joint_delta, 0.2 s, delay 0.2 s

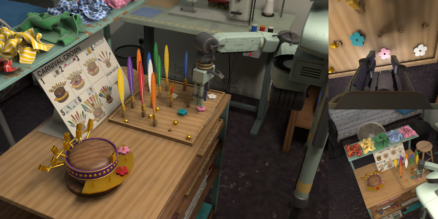R joints 85 91 -79 133 -81 97 -120, 556 -108 61, 0 1 -100, -20 -98 -1, 41. Torso joints 602. Base. Camera 154 1132 874, 35 -76 -56, -91 -42 1

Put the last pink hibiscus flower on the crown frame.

R501501499496500502497500 B500500500
